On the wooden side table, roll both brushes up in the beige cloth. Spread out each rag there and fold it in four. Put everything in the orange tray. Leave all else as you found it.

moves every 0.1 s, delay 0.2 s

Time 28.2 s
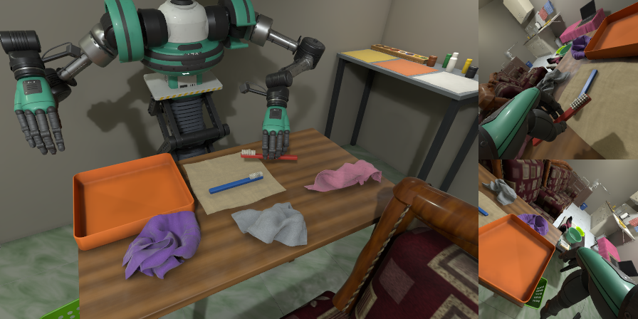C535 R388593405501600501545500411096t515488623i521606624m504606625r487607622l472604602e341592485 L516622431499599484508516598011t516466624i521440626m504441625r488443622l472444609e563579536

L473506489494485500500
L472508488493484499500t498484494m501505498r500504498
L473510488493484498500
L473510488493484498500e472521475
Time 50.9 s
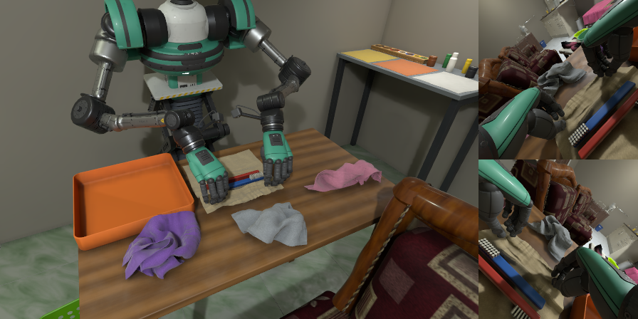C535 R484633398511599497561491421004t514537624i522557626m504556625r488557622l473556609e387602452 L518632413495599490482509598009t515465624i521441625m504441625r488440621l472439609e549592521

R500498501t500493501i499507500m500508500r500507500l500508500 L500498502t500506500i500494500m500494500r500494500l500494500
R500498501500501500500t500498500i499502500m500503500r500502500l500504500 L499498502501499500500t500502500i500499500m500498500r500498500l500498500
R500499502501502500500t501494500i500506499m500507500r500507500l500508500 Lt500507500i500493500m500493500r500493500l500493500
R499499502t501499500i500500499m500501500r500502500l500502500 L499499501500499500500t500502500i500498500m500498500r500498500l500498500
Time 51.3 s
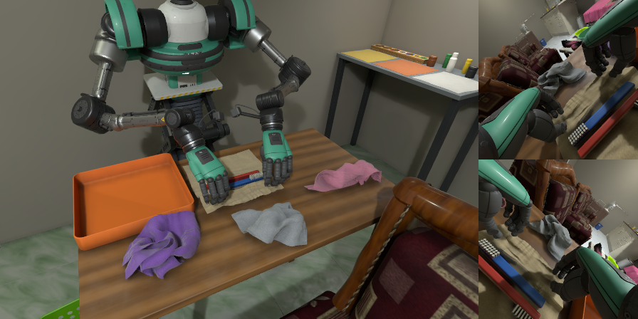C535 R484633398510599498560492420015t514532624i521562626m504562625r488562622l473564609e387602452 L518632413495599491481508598019t515470624i521436625m504436625r488435621l472433609e549591521

Rt500494500i500506500m500506500r500506500l500506500 L500499501500499500500t500507500i500493500m500494500r500494500l500493500
R499499500t500492500i500508500m500508500r500508500l500508500 Lt500506500i500495500m500495500r500495500
Rt500492500m500508500 Lt500505500
hold
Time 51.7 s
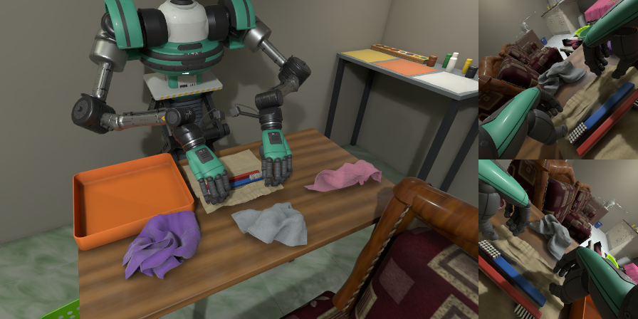C535 R484633398510599499559493419026t515526624i521568625m504568625r488568622l472570609e387602452 L518632414495600491480507598032t515476624i521430625m504430625r488429621l472427610e549591521

hold
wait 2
R497500500500501501500t500498500i500502500m500502500r500502500l500502500 L502500503501498500500t500502500i500498500m500498500r500498500l500497500
R494500500500501502500t500497500i500503500m500503500r500503500l500503500 L504501505502497500500t500503500i500497500r500497500
R492501499501502502500t500497500i500503500m500503500r500503500l500503500 L506502506502497500500t500504500i500496500m500496500r500496500l500496500
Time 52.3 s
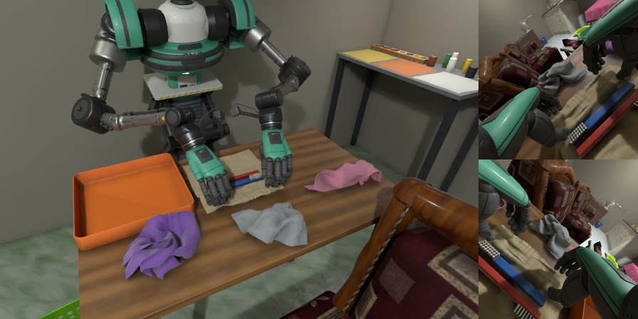C535 R484633398510599499559493419036t515521624i521572625m504572625r488573622l472575609e387602452 L518632414495600491480507598036t515478624i521428625m504428625r488427621l472426609e549591521

R492501499501502502500i500502500m500502500r500502500l500502500 L506502507502497500500i500498500m501498500r500498500
R493502499t500497500i500503500m500503500r500503500l500503500 L505502506502497500500t500504500i500496500m501496500r500497500l500496500
R495502500500500501500m500502500l500502500 L504502505m500497500
R497503500 L502503503i500498500r500498500
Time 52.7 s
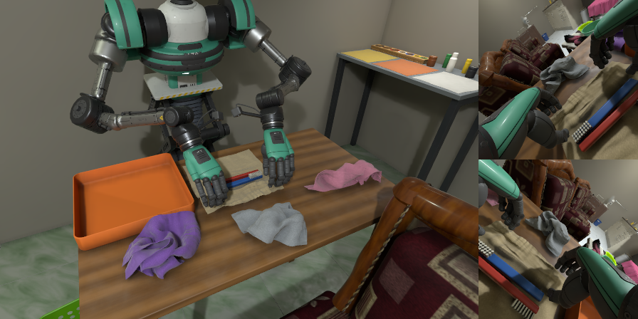C535 R481633398507600499557495418042t515519624i521575625m504575625r488576622l472578609e386602452 L520632416495600494476505597043t515482624i521424625m504424625r488424621l472422610e550592522

R498504500 L501504502
R499505500 L500505501
R499505501 L500505501
R500505501 L500504500
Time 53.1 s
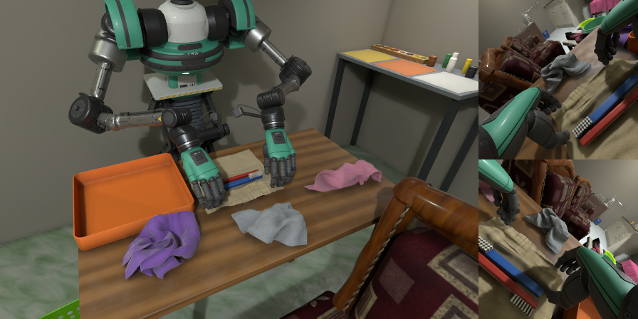C535 R479635398507600499557496418046t515516624i521577625m504577625r488578622l472580609e385602453 L521634417495600495474504597048t514485624i521422625m504421625r488422621l472419610e550592523

R500504500 L500504500
R500502500
hold
hold
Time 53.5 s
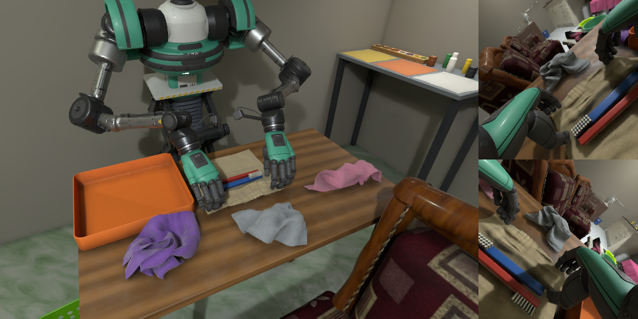C535 R479637398507600499557496418046t515516624i521577625m504577625r488578622l472580609e385602453 L521636417495600495474504597048t514485624i521422625m504421625r488422621l472419610e550593523

hold
R499500500
R499501500 L500500500500500499500
R500502500 L500501500
R500502500
hold
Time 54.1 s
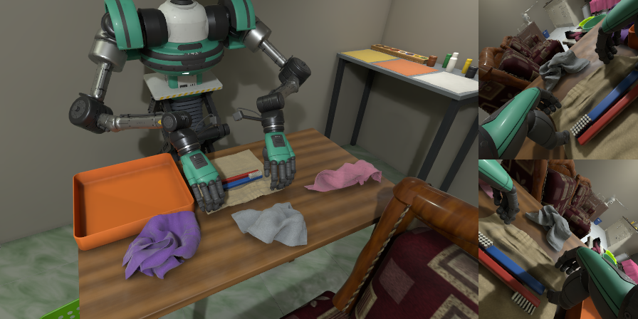C535 R479637398507600499557495418046t515516624i521577625m504577625r488578622l472580609e385603453 L521636417496600495474504597048t515485624i521422625m504421625r488422621l472419610e550593523

L500501500t501500500
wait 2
L500501500
R500502500t501500501 L500502500
R500503500
L500503500
Rt500502500m500499500r500496500l500496500 Lt501496500i500502500m500501500r500504500l501504500
R499503501t501509499i500496500m500497500r500494500l500494500 L500503501t501485498i500508499m500504499r500505500l501506500
Rt501517497i500492499m500495499 Lt502475495i499513498m500507499r500505500
R499503501t502526493i499487498m500493498r500496500l500497500 L500503501t502472492i499515497m500508498r500504500l500504500
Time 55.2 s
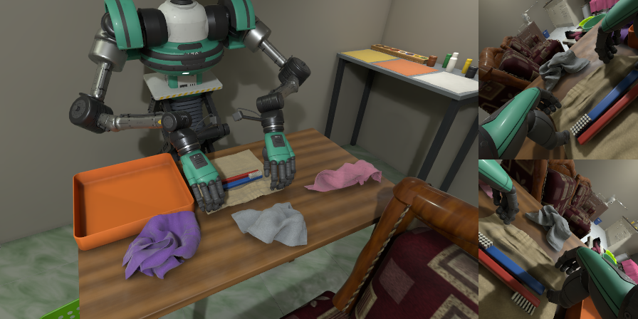C535 R479637398507600499557496418046t515517625i521577625m504577625r488577622l472579609e385602453 L521636418496600495474504597047t515484624i521422625m504421625r488422621l472420610e550593523

Rt501520494i499489498m500493498r500496500l500496500 L500502501t502479494i500512498m500509499r500506500l500505500
R499501501t501510497m500494499r500495500l500495500 L499502502t500493499i500506499r500507500l500507500
R499500502t500504500i500495500m500495500r500494500l500494500 L499501503t499503503m500504501r500507500l500507500
R499501502t500497503i500499501 L499502503t499508504i500499501m500502501r500506500l500506500
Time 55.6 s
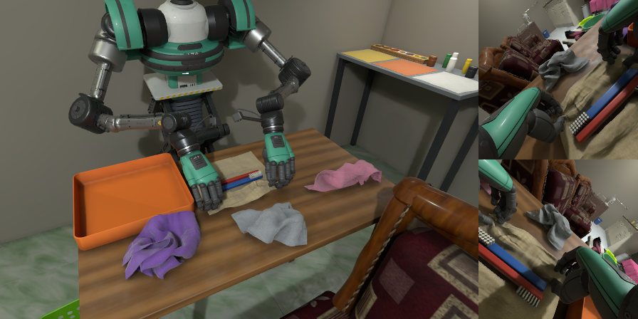C535 R479638398506600499557496418013t516540619i520565623m504570624r488571622l472573609e385603454 L521637418496600495474504597007t517456618i520438623m504430623r488429621l473426610e550593523

Rt500499501i500498500m500497500r500496500l500496500 L500502502500500500500t499507503r500503500
R499502501t499497502i500500501m500498501r500496500l500496500 L500503502t499509503i500496502m500499502r500499500l500499500
R499503502t499497501 L500503502t499511503i500495502m500499502r500497500
Rt499493502i501502501m500500501r500501500l500501500 L500503503t499511503r500497500l500497500
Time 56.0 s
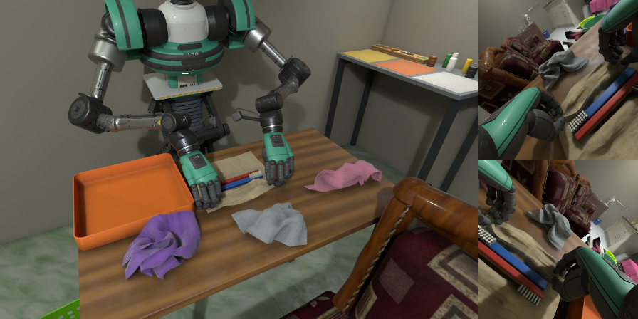C535 R478638399507600499557495418007t516541621i520561624m504565623r488564622l472566609e384603454 L521637419496600494474505597009t516461621i521439623m504435623r488436621l473434610e550593524

R499504502t499492503i501503501m500502501r500501500l500501500 L500504503t500505502m500498501r500501500l500501500
R499504502t500498501i501500500m500501501r500498500l500498500 Lt500496499i500503499m500501500r500505500l500504500
Rt500503499i500497499m500499500 L499505502t501489497i500507498m500503499
R499504501t500503499 Lt501487496i500508498
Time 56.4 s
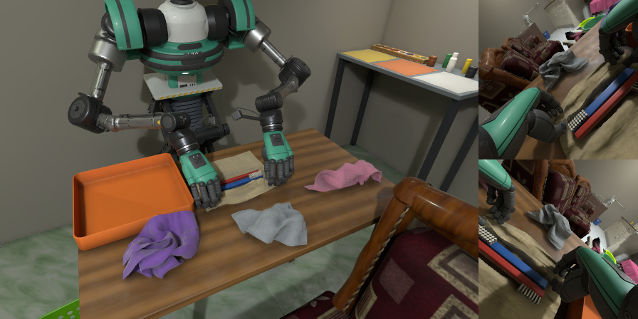C535 R478638399507600498557495418011t516538622i521563625m504565624r488563622l472565609e383603454 L521636419496600494474505597018t515467623i521434625m504434625r488435622l473433610e551593525

Rt500501500i500498500m500499500 L500504501
Rt500499501i500501501 Lt500497500m500501501r500501500l500502500
Rt500497502m500501501 Lt500503501i500499500m500500501
Rt500498501i500501500m500500501r500499500l500499500 Lr500502500l500502500
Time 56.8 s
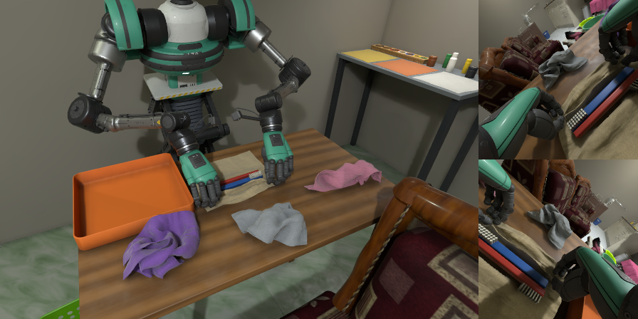C535 R478638400507600498557495418006t516540621i521560624m504563624r488560622l473563609e383603454 L520637420497600494474505597000t516455620i521442623m504437623r488439621l473436610e551593525

Rt500504499i500497499m500498500 Lt500500501i500501500m500501501l500502500
Rt501510496i499493498m500496499r500498500l500498500 Lt500496499i500503500m500502501
Rt502520491i499488496m500493498r500499500 Lt502484493i500509497m500505499
Rt503524488i499486495m500492498r500499500 Lt503475486i499515494m500508498r500501500l500501500
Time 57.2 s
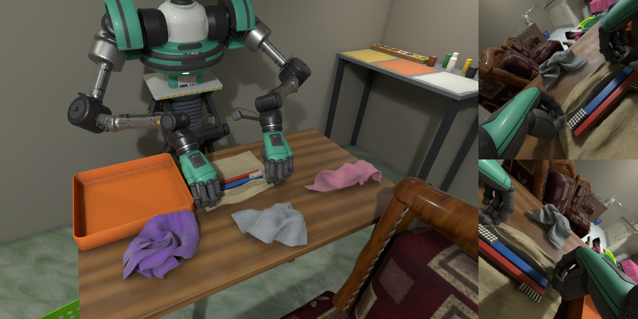C535 R478638400507600499557495418001t516544621i521557623m504562623r488559622l473562609e383603454 L520637420497600494474505597001t516456621i521442623m504439623r488441621l472439610e551593525

Rt503521488i500486494m501493498r500499500l500499500 Lt503477487i499515494r500502500
Rt504520488i500485493r500498500l500498500 Lm500505498l500502500
Rt505520488i499483493m500495498r500497500l500497500 Lt504481489i500517493m501506498r500502500
Lt505480488i500518493r500502500l500502500
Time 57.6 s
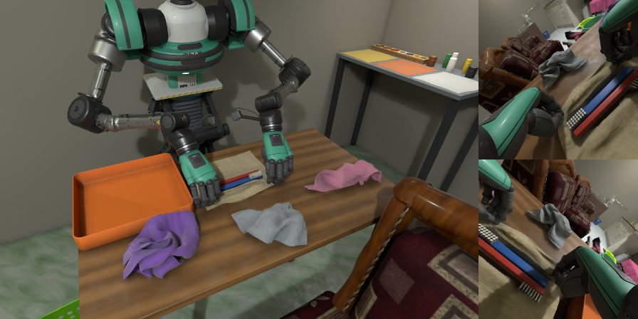C535 R478638400507600499557495418000t515552618i522556623m505556622r488558622l473560609e383603454 L520637420496600494474505597000t515448618i520443624m504443623r488442621l472440610e551593525

Rm500494498r500498500l500498500 Lm501507498r500502500l500502500
Rt505520488i498483493m501494498r500498500l500498500 Lt504480488r500502500
Lt504480488i497518492m500507497r500502500l500502500
Rt505520488i499482492m500495498 Lm500507497
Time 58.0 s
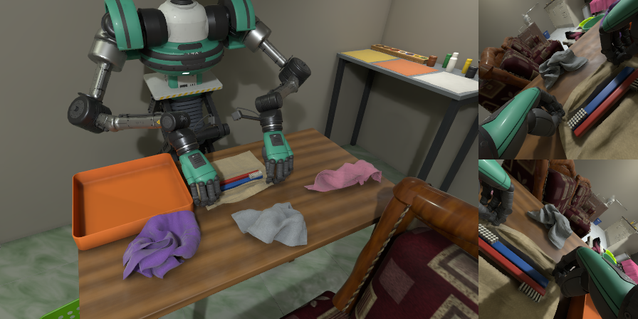C535 R478638400507600499557495418000t515552618i521556624m504555622r488555622l473557609e383603454 L521637420496600494474505596000t516447618i523444624m504444623r488445621l472443610e551593525

Rm500495498 Li495515493m500508497r500502500l500502500
Rt505520488r500499500l500499500 Lt502490494i495506498
Rt503512493i495493497m501495499r500499500l499498500 Li496505498l500502500
Rt503507496i496496499r500499500 Li497508497m501504499r500501500
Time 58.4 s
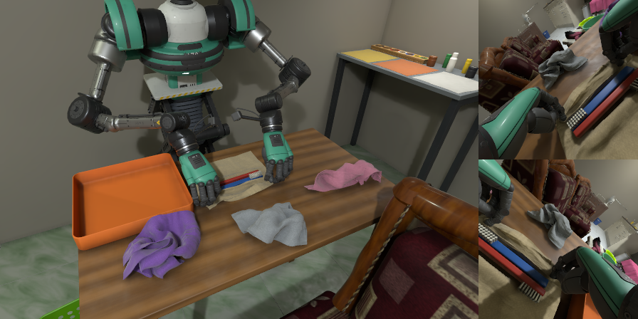C535 R478638400507600499557495418000t517564612i524544619m504552621r488554622l473556609e383603454 L520637420497600494474505597000t515435612i522454620m504449621r488447621l472445610e551593525

Rt503507496i497494498m500496499r500498500 Li498510495r500502500
Rt504507496i498490495l500499500
R500500500500500500500 L500500500500500500500
Rm501496498r500499500l500499500 Lt504492495
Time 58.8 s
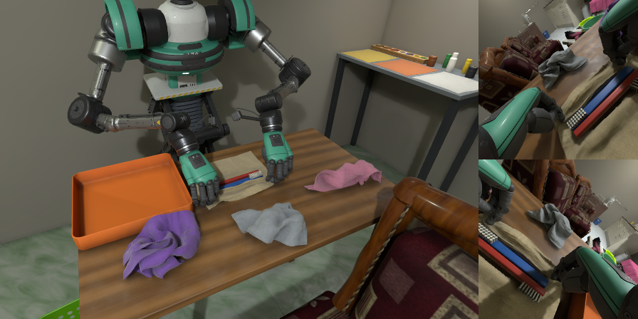C535 R478638400507600499557495418000t515565612i522546621m504551622r488552622l472554609e383603454 L520637420497600494474505597000t515435612i522455621m504448622r488448621l472446610e551593525

Rt504507495 Li497508496l500501500
hold
Lm500505498
Rt504504498i498493497m500496499 Lt503495498i497507497m500504499
hold
Rt503503499i498494497m501497499 Lt503496498
Rt504505497i497493496m501496498r500499500l500499500 Lt505494496i498510495m501505498r500501500l500501500
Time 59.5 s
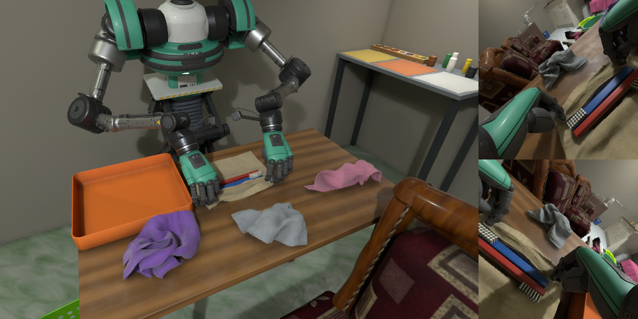C535 R478638400507600499557495418000t515565612i523546621m504551622r488551622l472553609e383603454 L520637420497600494474505597000t514435613i522454622m504449623r488449621l472447610e551593525

Rt503504498i497493497m501497499 Lt505495497i499509495m501504498
Rt504505497i498492496m500496498 Lt505494497i499510495m501505498
Rt505507495i499489495m501495498 Lt505492494i499511494m501506497
Rt505508495 Lt504491494i497509496
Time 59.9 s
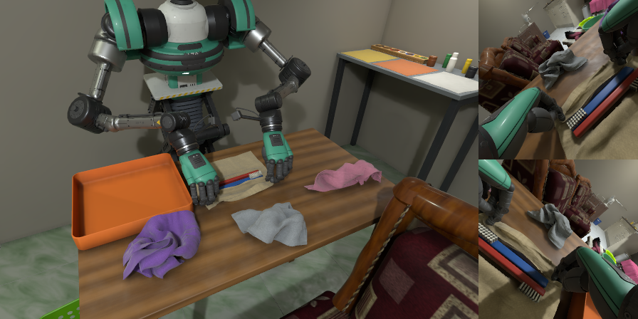C535 R478638400507600499557495418000t514565613i521547622m504551622r488550622l472552609e383603454 L520637420497600494474505597000t515434613i523455621m504449623r488450621l472448610e551593525

Lr500501500
Rt506508495 Li500511495
Ri500489494
hold
hold
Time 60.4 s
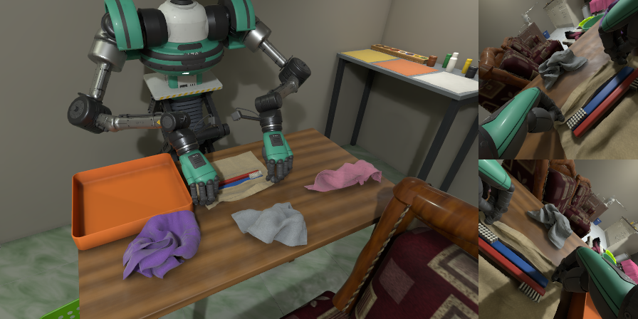C535 R478638400507600499557495418000t513566612i520546622m503551623r488550622l472552609e383603454 L520637420497600494474505597000t512434612i519455622m503449622r488451621l472448610e551593525

R500500500 L500500500
R500499500 L500499500
R501497500 L500497500499500500500
R501496500499500499500 L500496500
R501495501 L499495500499500500500
R501495501499500499500 L499495500499500500500
R501495501499500499500 L499494500498500500500
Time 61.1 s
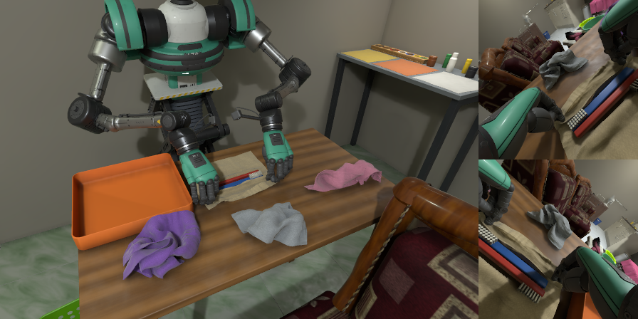C535 R478637400507600498557494418000t513566612i520545621m503551623r488550622l472552609e383603454 L520636420497600493474505597000t512434612i520455622m503449623r488451621l472448610e551593525

R501495501499500499500 L500495500
R501495501499500499500 L500496500499500500500
R501495501 L500496500
R500496501 L499496500499500500500
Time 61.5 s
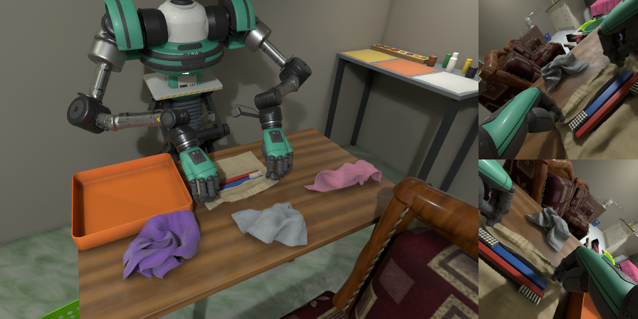C535 R479635400508600497557493418000t513566612i520545621m503551623r488550622l472552609e383603454 L520634419497600491474507596000t512434612i520455622m503449623r488451621l472448610e551593526

R500497500t505507496i500491495m501495497r500501500l500501500 L499497500
R500498500t504500501i501495497m501497498 L500498500
Rt503493506i502499499m500500499
Rt501486509i502503500m500502500 Lt505496498i500507495m502504498r500498500l501499500
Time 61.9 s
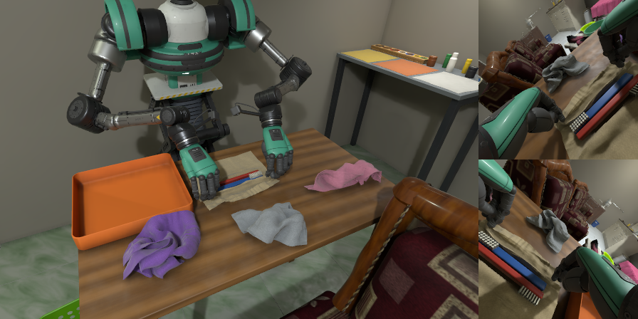C535 R479633400509600496557492418000t512566612i519545621m503552623r488551622l473553609e383603454 L520633419497599490474508596000t512434612i520455622m503449623r488451621l472448610e551593526

Rt499478512i501508502m500505502 Lt504503503i501503497m501502499
Rt499478511i501507501 Lt502510507i502499499m501500500r500499500
Rt498478511i502505501m499504502 Lt501512508i502497500m500499500
R501499500499500499500t498475510i502505500m499504501r500502500l500502500 Lt500518510i502494501m499497501r500498500l500498500
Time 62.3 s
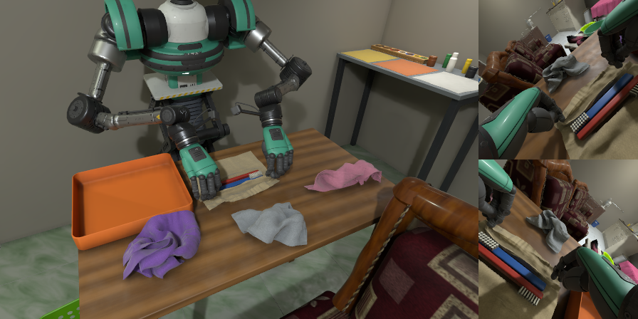C535 R479633400509600496557492418000t514565616i523549621m503553623r488551622l473553609e383603454 L520632419497599490474508596000t513434613i521455620m503448623r488449621l473447610e551593526

R501498500t498476508i502508501m499506501r500506500l500506500 L500498500t498528512i502489502m499493502r500493500l500495500
R501497501t496480506i502510502m500507501r500508500 L500497500t498530512i503487503m499492502r500492500
R502497501t497479505i502505501m500504501r500505500l500504500 L500497500t498528510r500495500l500495499
R502497500t498479504i502509502m500506501r500505500l500505500 L500497500500500499500t498526508i502489502m501493501r500495500l500494500
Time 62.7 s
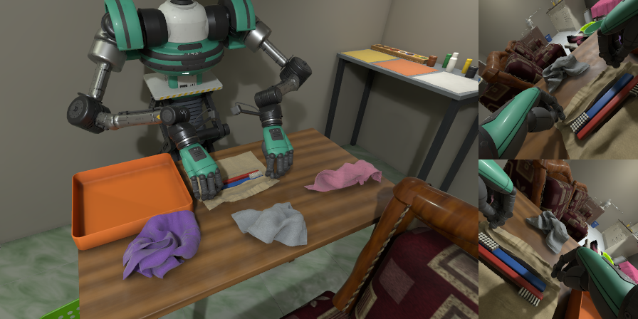C535 R479633400510599496557491418000t514556621i524552620m502555624r488555621l473557609e383603454 L520632419497599491474508596000t514441618i523450621m502446624r488445621l473444610e552593526

R502497500t500487502i500505502m501503501 L500497499t499516504i501495501
R502497500t501491500i499507502m501505500r500505500l500506500 L499497499t500508500i500495501m501496500r500495500l500494500
R502497501i498502502r500503500l500503500 L500497499t501503499i499498501m500498500r500498500l500497500
R502497501t502496499i499503501m500504500r500504500l500504500 L500497500t502505499i498495501m500496500r500496500l500495500
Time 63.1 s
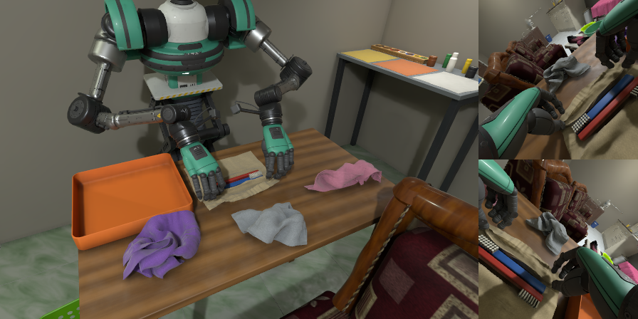C535 R480632400510599496557491418013t511533626i526562623m503561625r488561621l473562609e384603454 L520631419498600490475509596013t511467627i525439623m503438625r488439621l473438609e551592525

R502497500t502498499i498501500m500501500r500502500l500502500 L500497500t502502499i499499501m501499500r500499500l500499500
R501498500t501496499i498504500m500503500r500504500l500504500 L500497500t501505499i498496501m501496500r500495500l500495500
R501498500 L500498499t501503499l500497500
Rt501498500
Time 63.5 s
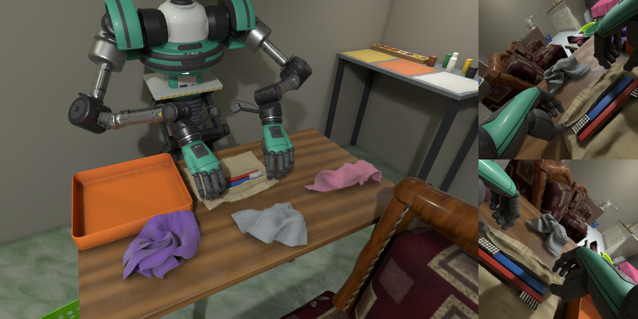C535 R481631400510599496557491418021t513529625i523565624m503565625r488565621l473567609e384603454 L520630419498600491474508596021t513471625i524435624m504435625r488436621l473434609e552592525

R500499500i499501500r500501500
Ri499500501m501500501 Li499500500
Rt501500500 Lt501500500i499500501
hold
Lt501503500i499496501m500503499
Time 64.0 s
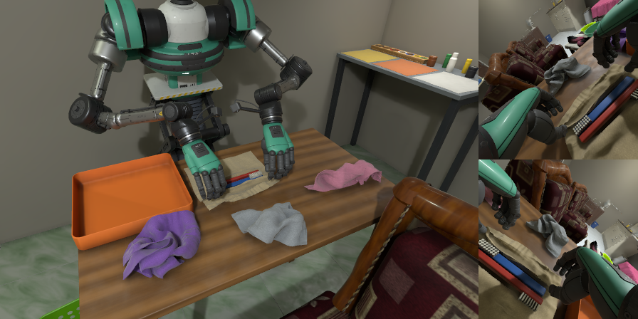C535 R481631400510599496557491418026t515526625i521568626m504567626r488568622l473569609e385603453 L520630419498600491474509596026t514474625i521433625m504432625r488432621l473431609e551592525

Lt500513502i498485502m501514490r500509496l501503499
Lt500526501i496472501m501523472r502525479l504518491
Lt500532499i495471499m502521461r502526462l506529474
Lt501526497i496477496m501508464r504518456l505526459
Lm501501478r502505470l504511462
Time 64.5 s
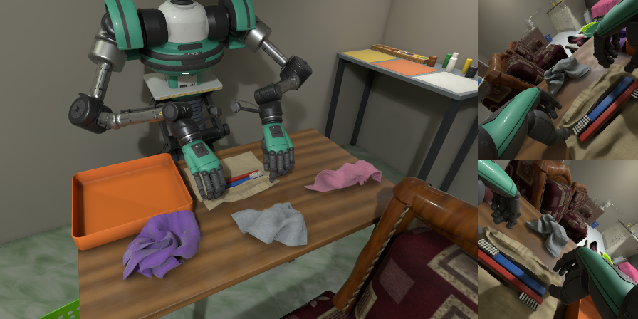C535 R481631400510599496557491418026t515526625i521568626m504567626r488568622l473569609e385603454 L520630419498600491475509596045t515492627i518411628m505452605r487451608l474444604e551592525

Lt500506498m500500490r500500486
Lm500501496r500500494l501500493
Rm500501500r500501500l500501500 Lt500498501i500502501r499499496l500499497
R500500500 Lt500498501r500500498l500500499
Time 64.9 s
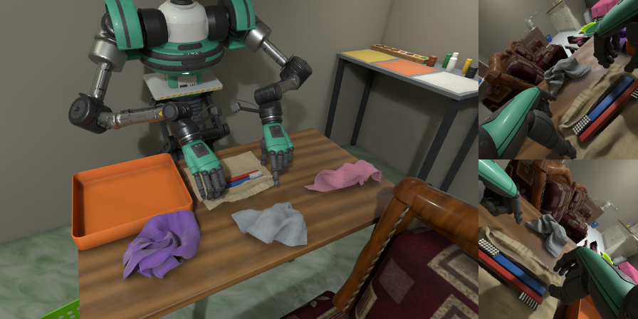C535 R481631400510599496557491418026t515526625i521568626m504567626r488568622l473569609e385603454 L520630419498600491475509596071t515512623i515394624m506457575r491461570l479461562e551592525

L500500500500499500500t500495501i500501500r500499498l500499499
R499501500500500501500t500499500i500501500r500501500l499501500 Li500503501
R499501500 L500501501501499500500t500491502i500509502m500500499r500499498l500500499
R499501500501500501500t500498500m500501500r500501500l500502500 L500501501t500497501i500506501m500499500r499500500
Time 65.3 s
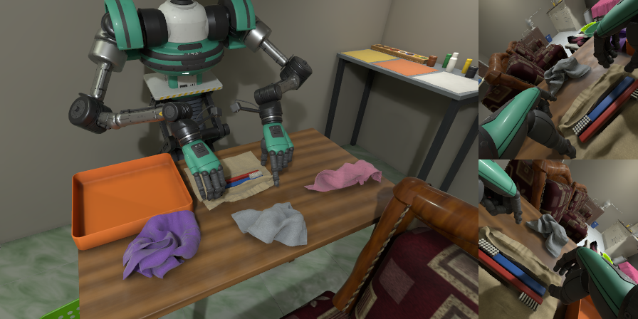C535 R481631400510599496557491418027t515526625i521568626m504568626r488569622l473570609e385603453 L520630419498600490474509596067t515509624i515397624m506457574r490460567l479461560e551592525

R499501500501501501500t500499500l500501500 L500501501501499499500t500493502i500509502m500500499r500500499l500500499
R499501499501501502500t500499500i500501500m500502500r500501500l500501500 L500501501502499499500t500504499i500498499m500500501r500500501l500500501
R499502499m500501500 L500501501t500499499i500502499l500500501
R499502499500500502500t500499500i500502500m500501500r500501500l500501500 L500502500502499500500t500496499
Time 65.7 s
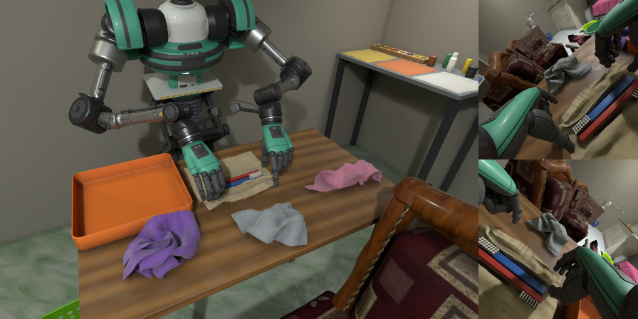C535 R480631400508600496557492418029t515525625i521568626m504569626r488569622l473572609e385602453 L520630419498600492473508596058t515503626i515404626m506456574r490460566l479461559e551592524

R499502500500501502500i500501500 Lt500497499i500503499
R499501500501501502500t500498500i500502500m500501500r500501500l500502500 L500502501501498500500t499497499i499505500r500500499l500500499
R500502500t500499500i499500500l500501500 L501502501501498499500t499497499i499506500
R500502500501500501500t500498500i500501500m500502500r500502500l500502500 L500502501502499499500t500495500i500507500
